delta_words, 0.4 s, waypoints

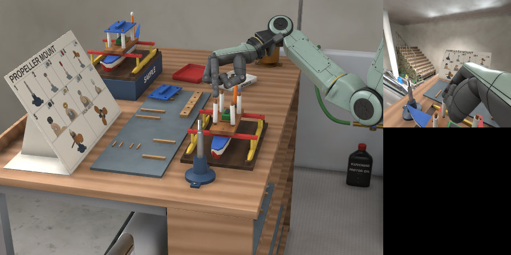R 64 633 1580, -29 77 -57, -95 -28 11, 0, tips 27 53 96, 23 58 149, 8 52 90, -14 48 80. Base. Camera 804, 0 42 91, 100 1 0

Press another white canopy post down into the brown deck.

R right 1 down 10 near 1t501500500i500500500m500500500r500500500 B500500500
